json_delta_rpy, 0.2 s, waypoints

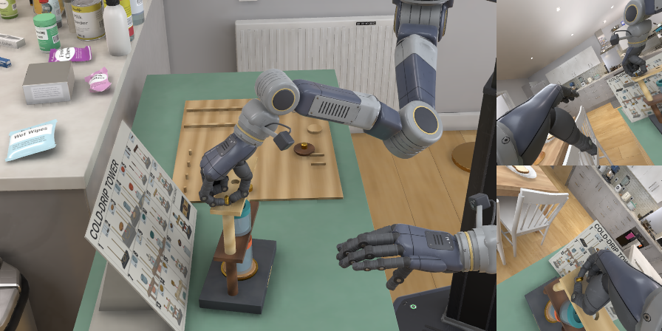R 631 -384 250, -2 0 -100, 77 -64 -2, 3, tips 18 33 107, 18 58 108, 7 44 67, -10 41 61, -21 41 55. L 712 -66 289, 26 -68 -69, -43 56 -71, 96, tips 15 12 123, 21 -106 124, 4 -106 125, -13 -107 122, -28 -104 102. Base. Camera 1501 203 1013, -72 -44 -54, -50 86 -3

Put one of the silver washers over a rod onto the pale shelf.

{"right": {"position": {"x": 0.4, "y": -0.1, "z": -0.9}, "grip": 0.09, "thumb": {"thumb_x": 0.0, "thumb_y": -4.5, "thumb_z": -0.1}, "index": {"index_x": -0.5, "index_y": 4.7, "index_z": 0.0}, "middle": {"middle_x": 0.0, "middle_y": 0.1, "middle_z": -0.7}, "ring": {"ring_x": -0.1, "ring_y": 0.0, "ring_z": 0.1}, "little": {"little_x": 0.0, "little_y": 0.0, "little_z": -0.7}}, "left": {"position": {"x": -0.6, "y": 0.0, "z": 0.2}, "rotation": {"roll": 0.1, "pitch": 0.0, "yaw": 0.0}}, "base": {"forward": 0.1, "left": 0.1, "turn_left": 0.0}}
